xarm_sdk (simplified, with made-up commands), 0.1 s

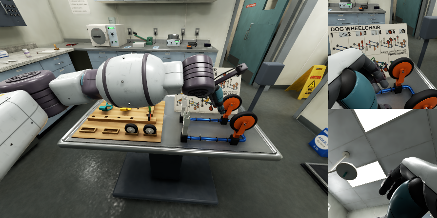R 599 -557 308, 57 81 13, 0 -16 99, 50, tips 22 23 153, 30 93 155, 6 93 155. L 689 -203 223, 3 -55 -84, -100 0 -4, 34, tips 22 -31 153, 34 -85 155, 9 -85 154. Base. Head 3 36. Camera 263 5 509, 81 4 -59, 5 -100 0
right.set_servo_cartesian([598.8, -556.8, 308.1, 82.3, -5.2, 145.8])
right.set_gripper_position(360)
right.move_thumb(21.5, 22.6, 153.3)
right.move_index(29.7, 93.4, 154.7)
right.move_middle(5.9, 93.4, 154.5)
left.set_servo_cartesian([689.5, -202.6, 223.3, -177.2, -33.1, -91.4])
left.set_gripper_position(242)
left.move_thumb(21.5, -30.8, 152.7)
left.move_index(34.0, -85.0, 154.7)
left.move_middle(9.4, -85.2, 154.0)
base.move(0.0, 0.0, 0.0)
head.move(3.1, 36.0)

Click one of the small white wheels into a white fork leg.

right.set_servo_cartesian([598.9, -556.8, 308.2, 82.3, -5.2, 145.8])
right.set_gripper_position(364)
right.move_index(29.7, 93.7, 154.7)
right.move_middle(5.9, 93.6, 154.5)
left.set_servo_cartesian([692.6, -148.2, 225.6, -177.6, -29.1, -91.2])
left.move_thumb(21.6, -30.6, 152.8)
left.move_index(34.0, -84.7, 154.5)
left.move_middle(9.4, -85.3, 154.0)
base.move(0.0, -0.1, 0.0)
head.move(2.9, 36.1)
